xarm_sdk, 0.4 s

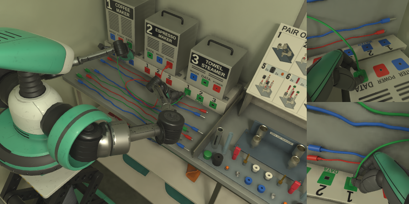R 662 -186 33, 90 -37 -21, -16 16 -97, 0, tips 16 36 124, 17 50 125, 7 45 63, -10 43 56, -22 42 51. L 692 211 142, 88 46 -5, 4 4 100, 1, tips 15 -37 124, 16 -60 126, 7 -45 63, -10 -43 56, -22 -42 50. Base. Camera -243 -651 983, 58 41 -71, 61 -79 4
right.set_servo_cartesian([661.5, -186.1, 33.0, -101.9, 4.8, -113.5])
right.set_gripper_position(0)
right.move_thumb(16.0, 35.5, 124.1)
right.move_index(16.8, 50.2, 124.8)
right.move_middle(6.6, 44.6, 63.3)
right.move_ring(-9.7, 42.9, 56.4)
right.move_little(-21.9, 42.0, 51.4)
left.set_servo_cartesian([692.3, 210.6, 142.3, 92.8, 0.9, 117.7])
left.set_gripper_position(7)
left.move_thumb(15.2, -36.5, 124.0)
left.move_index(15.7, -60.0, 126.2)
left.move_middle(6.5, -44.7, 62.9)
left.move_ring(-10.1, -43.1, 55.7)
left.move_little(-22.1, -41.5, 50.4)
base.move(0.0, 0.0, 0.0)

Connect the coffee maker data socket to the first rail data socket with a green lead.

right.set_servo_cartesian([680.3, -189.3, 32.3, -102.0, 4.7, -113.4])
right.move_thumb(16.7, 52.0, 118.1)
right.move_index(20.1, 35.7, 118.0)
right.move_middle(6.6, 44.6, 63.2)
right.move_ring(-9.8, 43.1, 56.2)
right.move_little(-21.5, 41.8, 51.7)
left.set_servo_cartesian([690.1, 209.4, 142.9, 92.8, 0.9, 117.7])
left.set_gripper_position(0)
left.move_thumb(20.3, -64.5, 111.0)
left.move_index(21.6, -28.9, 111.2)
left.move_middle(6.5, -44.8, 62.9)
left.move_ring(-10.2, -43.2, 55.6)
left.move_little(-21.8, -41.5, 50.3)
base.move(-0.8, 0.1, -0.1)
